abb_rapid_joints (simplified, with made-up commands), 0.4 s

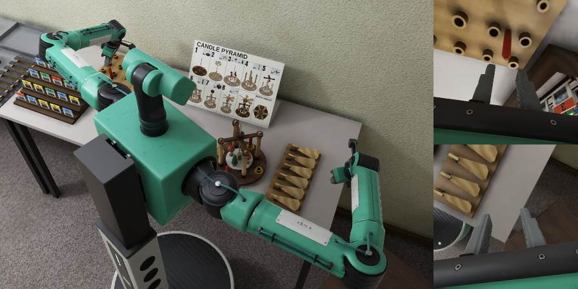R joints 101 79 -110 113 -80 59 -29, 526 -380 215, 21 35 -91, 85 -52 0, 40. L joints 78 92 -100 78 74 -75 -67, 368 823 119, -19 31 -93, -86 -51 1, 29. Torso joints 677. Base. Camera -390 -718 1473, 44 46 -77, 72 -70 -1
T_ROB_R: MoveAbsJ [100.6,79.1,-109.9,112.9,-80.0,58.7,-29.0], v10, fine, tool0;
T_ROB_R: g_MoveTo 39.8;
T_ROB_L: MoveAbsJ [77.7,91.6,-100.3,77.9,73.9,-75.4,-67.4], v10, fine, tool0;
T_ROB_L: g_MoveTo 29.4;
Set_torso [676.9];
Set_base [0.0,0.0,0.0];

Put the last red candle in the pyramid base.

T_ROB_L: MoveAbsJ [76.7,90.8,-101.0,76.8,74.0,-73.7,-67.4], v30, fine, tool0;
